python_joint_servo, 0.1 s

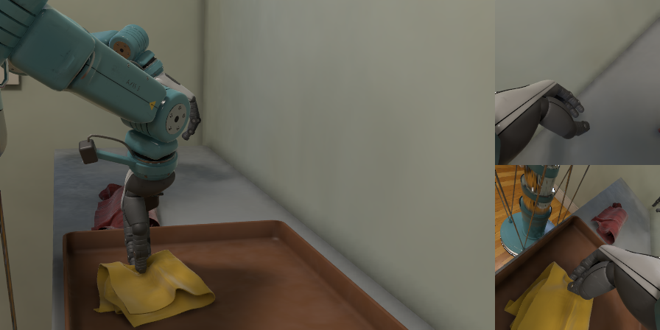R joints 56 60 -87 106 77 -53 -47, 345 -266 34, 1 -30 -95, -2 95 -30, 0, tips 15 38 124, 21 53 125, 4 54 125. L joints 26 49 -33 111 30 -69 40, 484 288 123, 0 0 -100, -100 1 0, 20, tips 15 -29 124, 21 -64 126, 4 -64 126. Torso joints 381. Base. Camera 265 -1105 353, 26 94 -21, 97 -26 3
right.servo_j([0.972, 1.046, -1.514, 1.854, 1.342, -0.928, -0.829])
right.gripper.move(0.000)
right.move_thumb(0.015, 0.038, 0.124)
right.move_index(0.021, 0.053, 0.125)
right.move_middle(0.004, 0.054, 0.125)
left.servo_j([0.450, 0.854, -0.583, 1.941, 0.516, -1.207, 0.701])
left.gripper.move(0.020)
left.move_thumb(0.015, -0.029, 0.124)
left.move_index(0.021, -0.064, 0.126)
left.move_middle(0.004, -0.064, 0.126)
torso.move(0.381)
base.move(0.000, 0.000, 0.000)

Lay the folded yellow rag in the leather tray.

right.servo_j([0.970, 0.962, -1.528, 1.867, 1.235, -0.967, -0.694])
right.move_thumb(0.017, 0.053, 0.118)
right.move_index(0.020, 0.044, 0.121)
right.move_middle(0.004, 0.050, 0.123)
left.servo_j([0.449, 0.855, -0.582, 1.942, 0.516, -1.207, 0.702])
left.move_index(0.021, -0.065, 0.125)
